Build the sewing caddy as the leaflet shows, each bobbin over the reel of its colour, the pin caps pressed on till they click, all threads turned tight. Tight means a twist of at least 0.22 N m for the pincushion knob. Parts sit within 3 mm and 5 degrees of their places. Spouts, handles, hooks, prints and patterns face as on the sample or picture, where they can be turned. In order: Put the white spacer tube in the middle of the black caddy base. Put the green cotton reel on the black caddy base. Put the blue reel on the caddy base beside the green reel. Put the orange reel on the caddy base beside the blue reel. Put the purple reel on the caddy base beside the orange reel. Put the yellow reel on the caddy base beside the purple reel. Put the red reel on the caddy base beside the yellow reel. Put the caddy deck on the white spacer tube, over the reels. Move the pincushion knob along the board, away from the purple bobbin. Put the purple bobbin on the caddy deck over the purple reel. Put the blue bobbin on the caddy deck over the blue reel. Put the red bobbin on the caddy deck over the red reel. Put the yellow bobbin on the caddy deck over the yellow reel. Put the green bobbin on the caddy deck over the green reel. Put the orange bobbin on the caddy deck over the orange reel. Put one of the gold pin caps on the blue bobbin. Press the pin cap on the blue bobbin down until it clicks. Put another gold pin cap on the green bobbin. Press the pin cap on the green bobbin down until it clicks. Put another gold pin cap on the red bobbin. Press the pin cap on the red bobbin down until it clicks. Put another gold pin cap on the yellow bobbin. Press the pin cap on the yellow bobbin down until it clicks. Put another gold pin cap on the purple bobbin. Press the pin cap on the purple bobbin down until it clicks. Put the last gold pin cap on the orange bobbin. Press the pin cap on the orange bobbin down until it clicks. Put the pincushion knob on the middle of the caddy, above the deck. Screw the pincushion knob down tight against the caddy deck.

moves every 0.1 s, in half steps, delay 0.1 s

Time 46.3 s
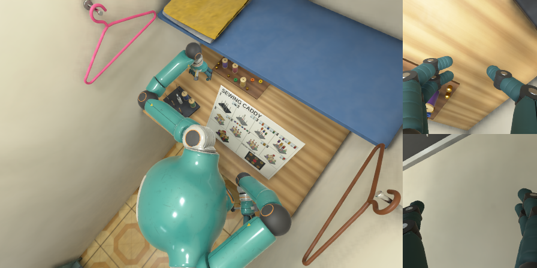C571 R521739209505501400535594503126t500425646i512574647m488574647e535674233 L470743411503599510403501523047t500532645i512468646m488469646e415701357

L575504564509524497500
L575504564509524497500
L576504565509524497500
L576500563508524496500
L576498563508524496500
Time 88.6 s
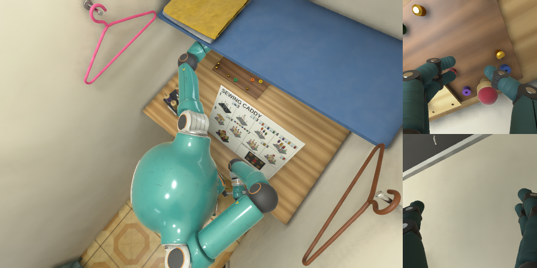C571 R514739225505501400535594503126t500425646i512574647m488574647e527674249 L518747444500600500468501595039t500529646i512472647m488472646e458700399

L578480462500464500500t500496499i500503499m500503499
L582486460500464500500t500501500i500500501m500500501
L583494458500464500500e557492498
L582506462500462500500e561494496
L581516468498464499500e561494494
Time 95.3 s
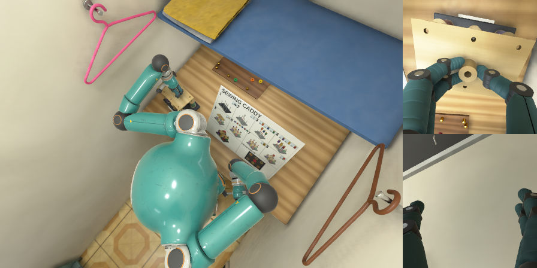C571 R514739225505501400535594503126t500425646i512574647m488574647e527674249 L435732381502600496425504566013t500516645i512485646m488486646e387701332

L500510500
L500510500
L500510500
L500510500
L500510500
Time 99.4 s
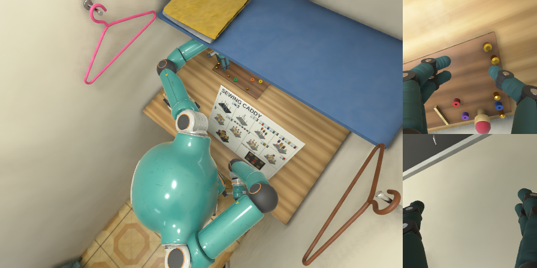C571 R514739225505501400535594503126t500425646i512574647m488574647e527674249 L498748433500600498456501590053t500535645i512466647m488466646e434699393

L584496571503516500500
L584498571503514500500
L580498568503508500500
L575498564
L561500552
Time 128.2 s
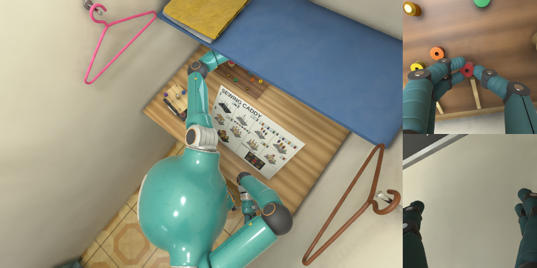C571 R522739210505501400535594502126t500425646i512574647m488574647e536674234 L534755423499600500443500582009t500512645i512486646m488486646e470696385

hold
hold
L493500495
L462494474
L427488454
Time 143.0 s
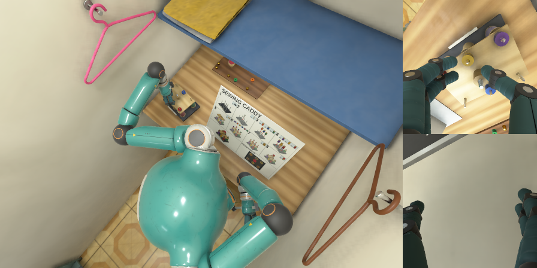C571 R522739210505501400535594503126t500425646i512574647m488574647e536674234 L429733375499600497492502600033t500525646i512475646m488476646e394692312

L582494536500528500500
L595520539500532500500
L597530539501534498500
L597530539501534498500
L599530537501532498500e546520591
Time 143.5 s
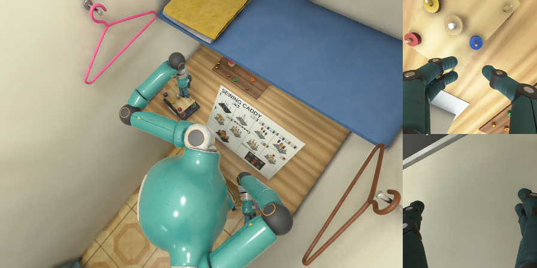C571 R522739210505501400535594503126t500425646i512574647m488574647e536674234 L453734385499600498521502598034t500526646i512475646m488475646e399691334

L600530538501532498500e553522588
L599530537501534498500e559518583
L599528537503534500500e564514579
L599526537503534500500
L598526541502534497500
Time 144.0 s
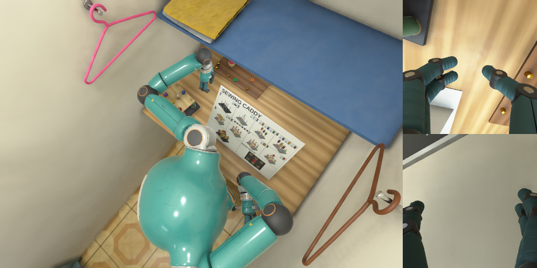C571 R522738210505501400535594503126t500425646i512574647m488574647e536675233 L480743396498600499551502586034t500526646i512475646m488475646e415695358

L597526543502534497500
L597524543501532498500
L594522544501532498500
L588520542501530498500
L571516535503524500500
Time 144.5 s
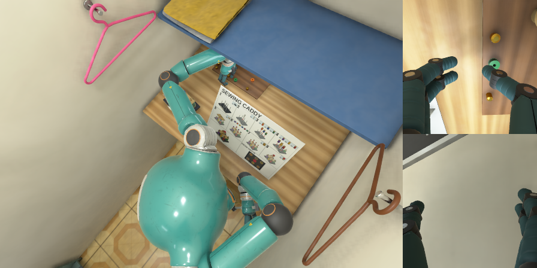C571 R522739210505501400535594503126t500425646i512574647m488574647e536674234 L506750408499600499575501566034t500526646i512475646m488475646e437696375

L551512525503518500500
L525508513501510498500
L508502503
L500500500
hold
L500504500t500496500i500504500m500504500
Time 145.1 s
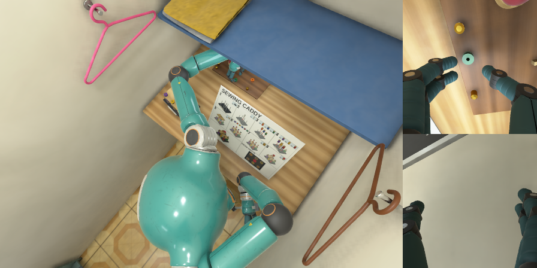C571 R522739210505501400535594503126t500425646i512574647m488574647e536674234 L516752412500600500582500557034t500526646i512475646m488475646e449696380

L497518500t500495500m500505500
L496534502t500495500i500504500
L498538503t500495500i500504500m500505500
L499530502t500495500i500504500m500505500
L500516500t500495500i500504500m500505500
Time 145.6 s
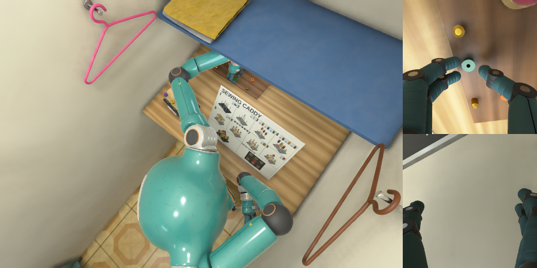C571 R522739210505501400535594503126t500425646i512574647m488574647e536674234 L515758412500600500582500558023t500520645i512479646m488480646e449698380

Lt500495500i500504500m500505500
Lt500495500i500504500m500505500
L500500500t500495500i500505500m500505500
Lt500498499i500501499m500501499
Lt500494497i500504498m500504498
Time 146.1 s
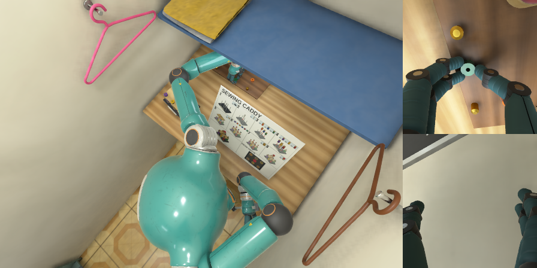C571 R522739210505501400535594503126t500425646i512574647m488574647e536674234 L515760412500600500582500558013t500515646i512484647m488486647e449699380

L498498499500502500500t500490495i500507497m500507497
L490478493500506500500t500489495i500508497m500508497
L478458487500512500500i500507498m500509497
L455456474500522500500t500491497
L436464463500532500500t500493497i500505498m500508497
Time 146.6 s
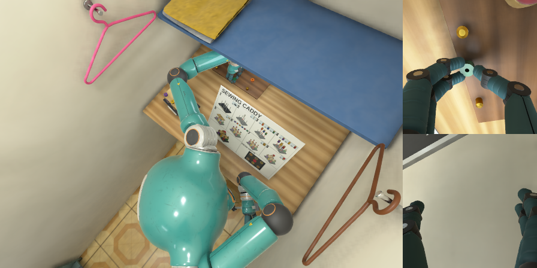C571 R523739210505501400535594503126t500425646i512574647m488574647e536674234 L513755411500600500584500554010t500512644i512485646m488486646e446697379

L428470457500534500500i500506498
L426474456500536500500t500491497m500509497e431500459
L428474457500536500500e432498455
L428474457500536500500
L426474456499534502500t500491496
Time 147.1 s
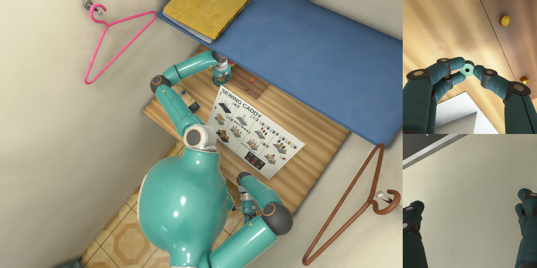C571 R522739210505501400535594503126t500425646i512574647m488574647e536674234 L494747400500600501597499524010t500513645i512485646m488487646e427695369

L426474456499534502500
L428474457499536502500
L428476457497536500500
L428476457498534499500
L428476457500534500500
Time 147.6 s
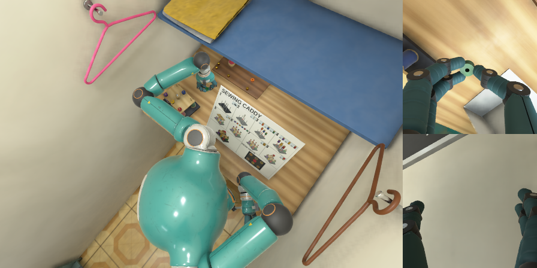C571 R522739210505501400535594503126t500425646i512574647m488574647e536674234 L476740389500600501600500494009t500512645i512485646m488487647e410692352

L428476457500536500500
L433480460499534502500
L447490468499526502500
L465502480500518500500
L482504490
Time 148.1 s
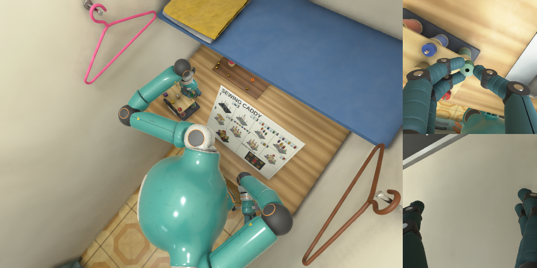C571 R522739210505501400535594503126t500425646i512574647m488574647e536674234 L456734376500600500592500461009t500512645i512485646m488487647e399690331

hold
hold
hold
L502502501498500503500
L502506501497500508500
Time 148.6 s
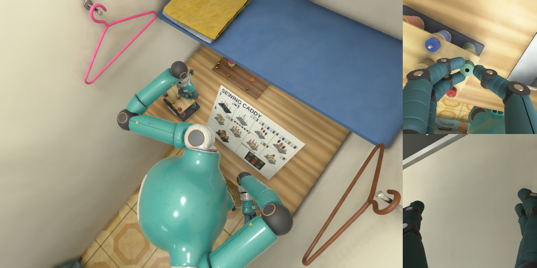C571 R522739210505501400535594503126t500425646i512574647m488574647e536674234 L454734375500600500591500458009t500512645i512485646m488487647e398691328

L503510500499500509500
L503512500
L500512500
L500510500
L500510500
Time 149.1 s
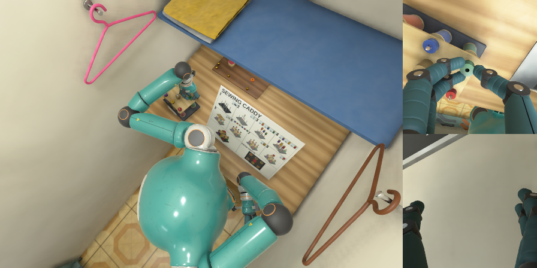C571 R522739210505501400535594503126t500425646i512574647m488574647e536674234 L454737375495600499591504458009t500512645i512485646m488487647e398690331

L500512500
L500512500
L500510500
L500510500
L500512500
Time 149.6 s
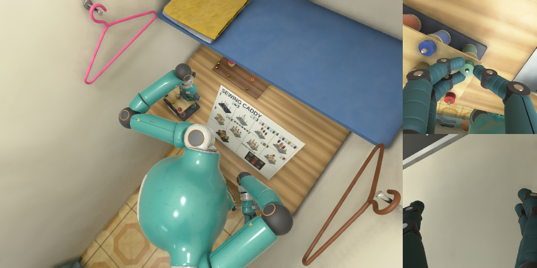C571 R522739210505501400535594503126t500425646i512574647m488574647e536674234 L454740375495600499591504458009t500513645i512485646m488487647e398692331

L500510500e501514498
hold
hold
L500498500
hold
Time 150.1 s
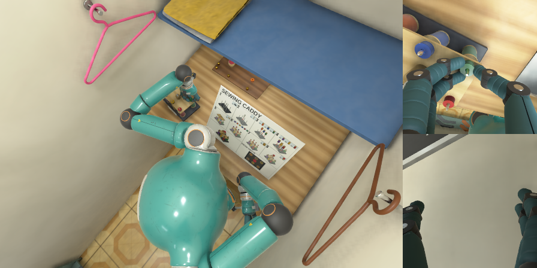C571 R522739210505501400535594503126t500425646i512574647m488574647e536674233 L454742375495600499591504458010t500513645i512485646m488487647e399694331

Lt500496498i500503499m500505498
L500498500t500500501i500501500m500501500
Lt500501500i500498500m500498500
L500498500t500502500i500497500m500497500
L500496500t500503499i500496500m500496500
L500496500t500509499i500491500m500492499
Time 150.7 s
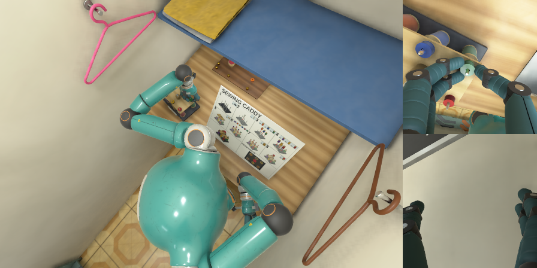C571 R522739210505501400535594503126t500425646i512574647m488574647e536674233 L454741375495600499591504458014t500515646i512484646m488485647e399694331

L507490505t500510500i500491500m500491500
L518476513i500495500
L541478529
L568496545501500498500
L588514556500500497500
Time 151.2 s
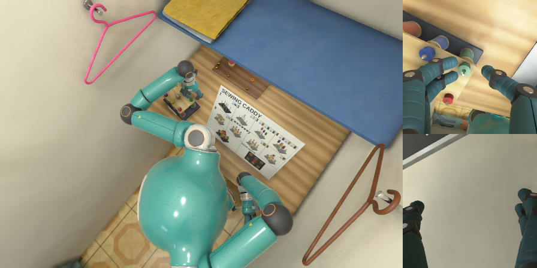C571 R522739210505501400535594503126t500425646i512574647m488574647e536674233 L459737378495600499591504458033t500525645i512475646m488475647e401691337

L592522557500500497500
L594528551
L594530546502500497500
L597532543
L596532540
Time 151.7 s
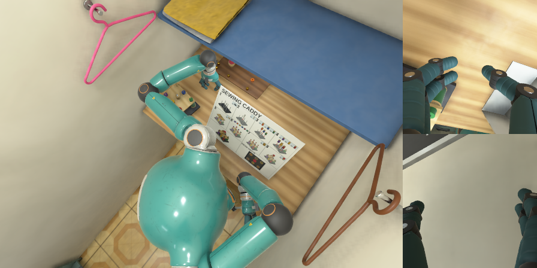C571 R522739210505501400535594503126t500425646i512574647m488574647e536675233 L484743393497600499591502458033t500525645i512475646m488475647e418693362

L599528537501500498500e584518558
L601522534502500497500
L603516530
L603510530
L604506529502500497500
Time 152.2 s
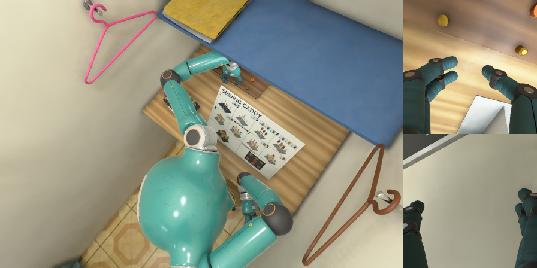C571 R522739210505501400535594503126t500425646i512574647m488574647e536674233 L511751403499600499591501458033t500525645i512475646m488475647e442696378

L604504526
L589502523
L568502518
L544502511
hold
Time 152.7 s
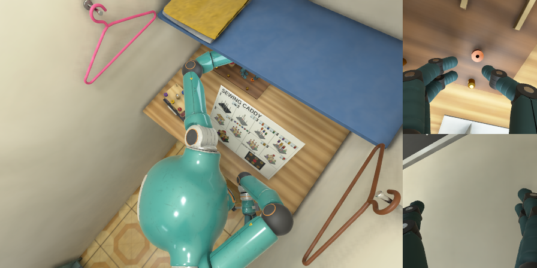C571 R523739210505501400535594503126t500425646i512574647m488574647e536674233 L536752410499600500591500458033t500526645i512475646m488475647e466693385

L503500500
hold
hold
L501518498t500495500i500504500m500505500
L502536497
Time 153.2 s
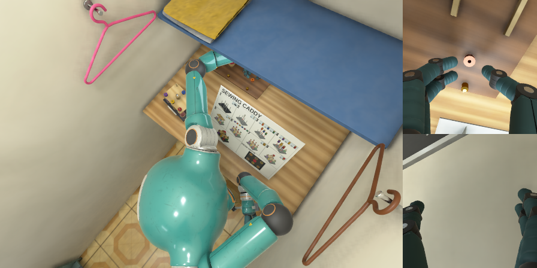C571 R522739210505501400535594503126t500425646i512574647m488574647e536674234 L539752410500600500591500458033t500526645i512475646m488475647e469693385

L501538498t500495500i500504500m500505500
L500530500t500495500i500504500m500505500
L500518500t500495500i500504500m500505500
Lt500495500i500504500m500505500
Lt500495500i500504500m500505500
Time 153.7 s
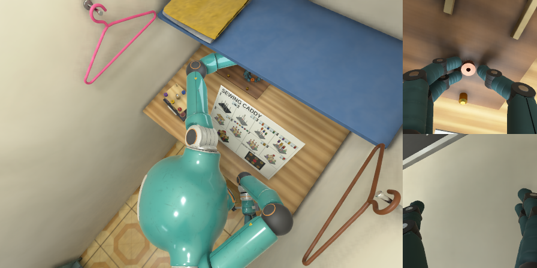C571 R522739210505501400535594503126t500425646i512574647m488574647e536675233 L539760410500600500591500458019t500518645i512481646m488482647e469695385

Lt500496500i500504500m500505500
Lt500498500i500504500m500506499
Lt500501500i500504501m500500499
L498496499t500496499i500501500m500503499
L487478498t500491497i500503498m500505498
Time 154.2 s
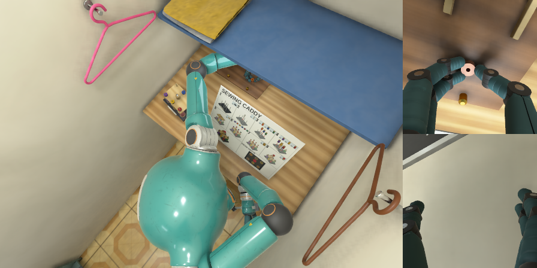C571 R522739210505501400535594503126t500425646i512574647m488574647e536674233 L539760410500600500591500458012t500515646i512486647m488486647e469695385

L471460497t500489495i500505497m500508497
L440460495t500492497i500505498m500507498
L414470491
L400478489i500506498m500508497
L398480489t500491497i500507498m500509497
